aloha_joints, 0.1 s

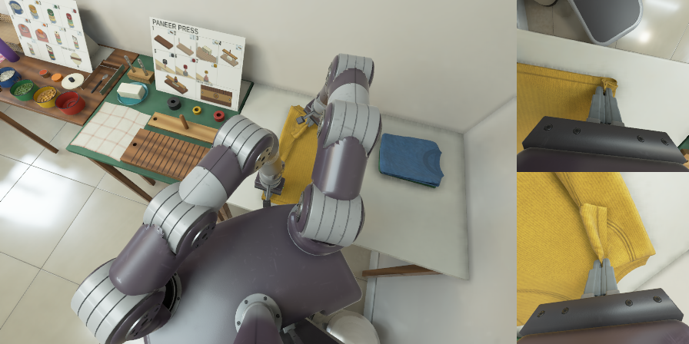R joints 35 62 25 66 29 14 8, 497 -462 46, 28 -5 -96, 90 35 24, 4. L joints -60 74 -3 94 0 15 20, 274 -176 26, 0 0 -100, 65 76 0, 3. Torso joints 815. Base. Camera -1 -26 869, 40 -16 -90, -37 -93 0
[-1.042, 1.293, -0.060, 1.638, -0.006, 0.265, 0.346, 0.04, 0.608, 1.080, 0.438, 1.146, 0.504, 0.245, 0.136, 0.04, 0.815, 0.000, 0.000, 0.000]

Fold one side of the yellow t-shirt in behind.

[-1.046, 1.299, -0.060, 1.632, -0.005, 0.263, 0.349, 0.02, 0.622, 1.106, 0.444, 1.122, 0.529, 0.241, 0.129, 0.02, 0.815, 0.000, 0.000, 0.000]
